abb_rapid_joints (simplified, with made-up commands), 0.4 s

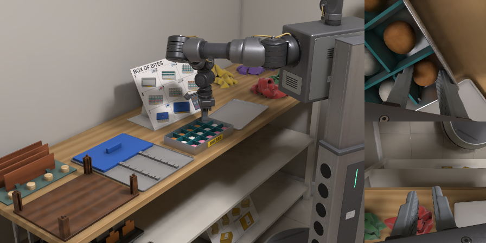R joints 139 42 -122 137 -67 26 142, 381 -280 317, 1 0 -100, -62 78 0, 20. L joints 88 46 -117 108 -63 -9 39, 458 332 31, 0 0 -100, 93 -35 0, 32. Torso joints 762. Camera -1438 1388 991, 82 -41 -41, -45 -89 -1
T_ROB_R: MoveAbsJ [139.3,42.1,-121.9,137.0,-66.6,26.2,141.8], v10, fine, tool0;
T_ROB_R: g_MoveTo 19.9;
T_ROB_L: MoveAbsJ [88.3,45.7,-117.0,107.7,-63.2,-9.4,39.3], v10, fine, tool0;
T_ROB_L: g_MoveTo 32.0;
Set_torso [761.6];

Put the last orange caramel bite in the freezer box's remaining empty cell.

T_ROB_L: MoveAbsJ [88.0,45.7,-117.0,107.5,-63.0,-9.5,39.1], v10, fine, tool0;
T_ROB_L: g_MoveTo 31.0;
